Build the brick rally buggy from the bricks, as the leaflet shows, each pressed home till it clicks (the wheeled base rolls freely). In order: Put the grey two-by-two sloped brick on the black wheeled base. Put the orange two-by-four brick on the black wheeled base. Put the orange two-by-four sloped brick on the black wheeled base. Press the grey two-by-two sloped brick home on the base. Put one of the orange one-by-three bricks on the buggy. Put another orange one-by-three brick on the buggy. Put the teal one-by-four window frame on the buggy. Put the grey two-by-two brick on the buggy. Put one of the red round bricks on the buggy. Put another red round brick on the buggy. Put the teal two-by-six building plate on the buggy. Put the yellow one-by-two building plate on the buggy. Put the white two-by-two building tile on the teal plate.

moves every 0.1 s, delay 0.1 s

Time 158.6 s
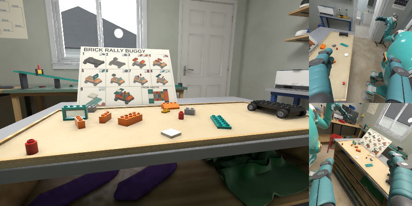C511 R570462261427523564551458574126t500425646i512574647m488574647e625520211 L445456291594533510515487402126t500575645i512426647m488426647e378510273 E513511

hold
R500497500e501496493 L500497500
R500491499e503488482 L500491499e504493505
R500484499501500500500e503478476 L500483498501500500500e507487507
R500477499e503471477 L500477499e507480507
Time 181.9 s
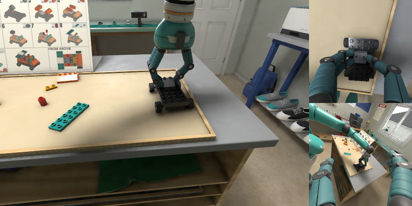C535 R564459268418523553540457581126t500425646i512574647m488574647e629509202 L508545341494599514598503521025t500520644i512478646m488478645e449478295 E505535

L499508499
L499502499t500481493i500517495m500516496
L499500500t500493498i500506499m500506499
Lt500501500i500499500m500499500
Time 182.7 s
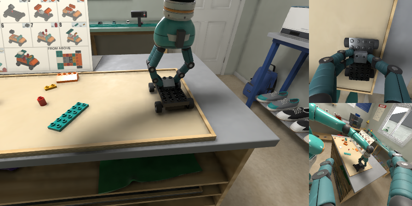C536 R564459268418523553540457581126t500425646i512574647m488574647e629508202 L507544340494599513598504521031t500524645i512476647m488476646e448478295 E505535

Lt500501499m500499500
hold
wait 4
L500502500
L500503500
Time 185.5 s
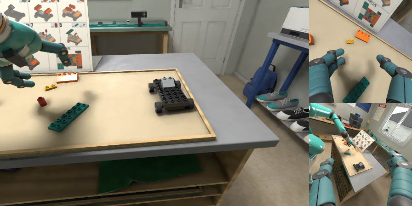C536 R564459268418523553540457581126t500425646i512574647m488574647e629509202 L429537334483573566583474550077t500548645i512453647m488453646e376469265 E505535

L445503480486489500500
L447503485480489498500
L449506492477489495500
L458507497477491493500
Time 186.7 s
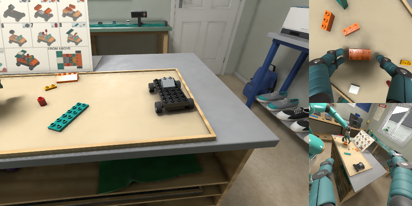C536 R564459268418523553540457581126t500425646i512574647m488574647e629509202 L389545324481597515563500577078t500548645i512453647m488453646e369460254 E505535

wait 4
L500499501
hold
hold
L500501500
L500506499
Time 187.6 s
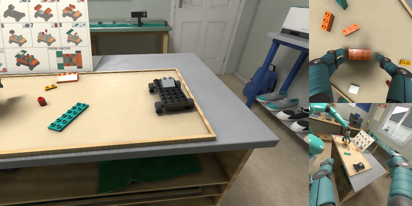C536 R564459268418523553540457581126t500425646i512574647m488574647e629509202 L389544324481597515563500577078t500548645i512453647m488453646e369460254 E505535

L499512499500499499500
L499515499
L500514499
L500510500
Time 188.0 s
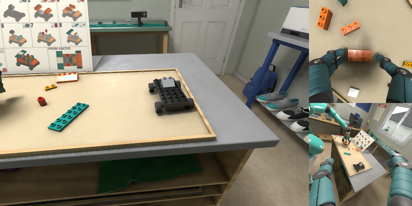C536 R564459268418523553540457581126t500425646i512574647m488574647e629508202 L389549324482597515563500578078t500548645i512453647m488453646e369462255 E505535

L500506500
L500504500
hold
hold
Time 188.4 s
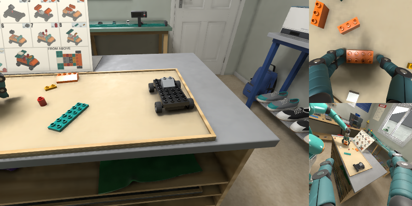C536 R564459268418523553540457581126t500425646i512574647m488574647e629509202 L389552324482597515563500578078t500548645i512453647m488453646e369463256 E505535

Lt500495500i500504500m500505500
Lt500494500
Li500505500m500505500
Lt500495500i500505500m500505500
Lt500495500i500505500m500505500
Lt500495500i500505500m500505500
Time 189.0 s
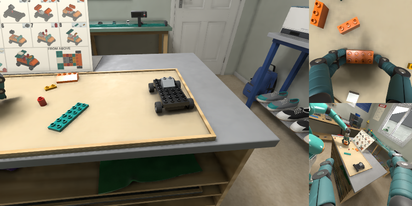C536 R564459268418523553540457581126t500425646i512574647m488574647e629509202 L389552324482597515563500578066t500542645i512458647m488459646e369463256 E505535

Lt500495500i500505500m500505500
Lt500499500i500501500m500501500
Lt500489498i500508499m500508499
Lt500478495i500517497m500516497
Lt500470491i500523495m500523495
Lt500472492
Lt500471492i500524495m500524495
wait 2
L500497500
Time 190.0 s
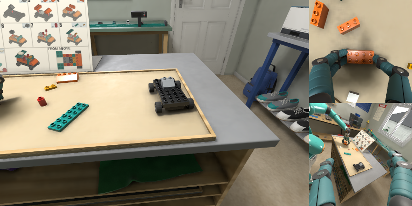C536 R564459268418523553540457581126t500425646i512574647m488574647e629509202 L389552324482597515563500578057t500537645i512462647m488462646e369463256 E505535

L501492500
L503482500502500501500
L507474501505501502500
L517474503510503504500
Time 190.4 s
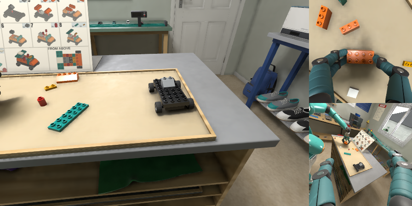C536 R564459268418523553540458581126t500425646i512574647m488574647e629509202 L390547324481597517563499578057t500537645i512462647m488463646e369462255 E505535

L526480504514505505500
L534486505516507505500
L539489506517508504500e504502507
L544493507516509503500e508507514
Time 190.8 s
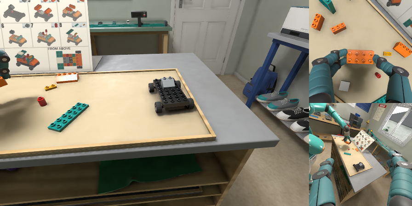C536 R564459268418523553540457581126t500425646i512574647m488574647e629509202 L402538326476589538570488571057t500537645i512462647m488463646e368459253 E505535

L549494508515510502500
L552496510513510501500
L554496512512511499500
L556497511510511498500
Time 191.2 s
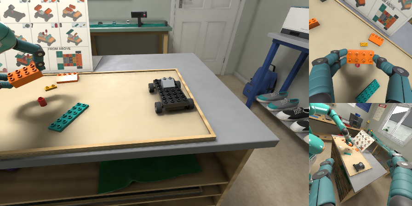C536 R564459268418523553540458581126t500425646i512574647m488574647e629509202 L424536331481578560580477556057t500537645i512462647m488463646e373465261 E505535

L558498509507511498500e524518528
L559498510504511498500e529514529
L560499511502511498500e532513529
L561498511499511498500e536509528
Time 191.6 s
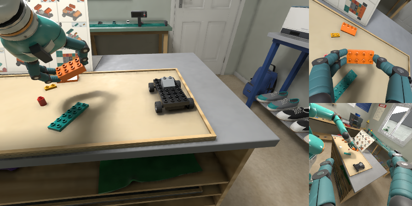C536 R564459268418523553540457581126t500425646i512574647m488574647e629509202 L449535336494573569587470539057t500537645i512462647m488463646e383472273 E505535

L560501511495510499500
L559498513492510501500
L557500512488510502500
L555499512486509504500
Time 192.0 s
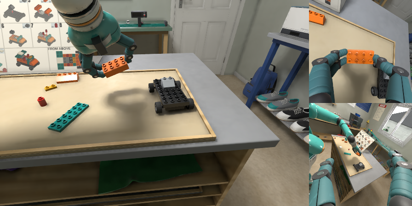C536 R564459268418523553540457581126t500425646i512574647m488574647e629508202 L476535341504579562592473529057t500537645i512462647m488463646e400476285 E505535

L551500511485508505500
L544500509484507507500
L538501508484507508500
L530501507486505507500
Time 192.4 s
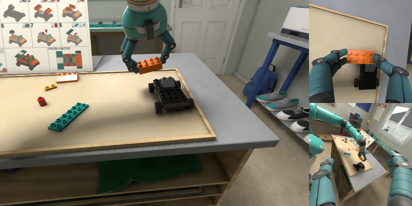C536 R564459268418523553540458581126t500425646i512574647m488574647e629508202 L497535346503591541597487522057t500537645i512462647m488463646e424474294 E505535

L522502506488503506500
L513503504491502505500
L508503502493501503500
L504503501
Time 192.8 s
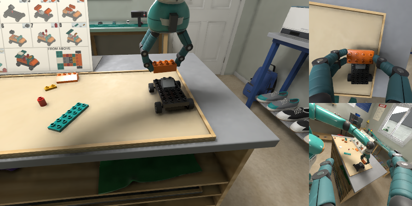C536 R564459268418523553540457581126t500425646i512574647m488574647e629508202 L505536348497597525598499519057t500537645i512462647m488463646e443472296 E505535

L501502500
L499502500
L499501501500500501500
L500500501
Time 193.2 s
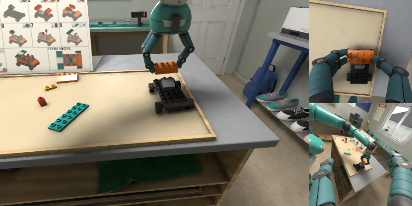C536 R564459268418523553540457581126t500425646i512574647m488574647e629509202 L506537348496597523598499519057t500537645i512462647m488463646e445473295 E505535

L501500500500500500500
hold
hold
hold
L500502499
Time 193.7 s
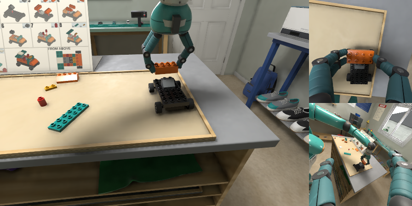C536 R564459268418523553540457581126t500425646i512574647m488574647e629509202 L506537348496597523598500519057t500537645i512462647m488463646e446473295 E505535

L500506498500499501500
L500511498
L500514499
L500511499
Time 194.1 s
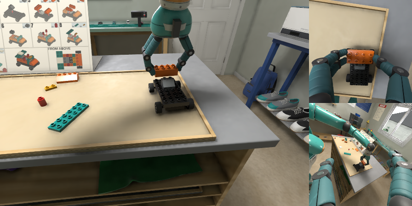C536 R564459268418523553540457581126t500425646i512574647m488574647e629509202 L506540347495597523598501520057t500537645i512462647m488463646e446474295 E505535

L500506499
hold
hold
hold
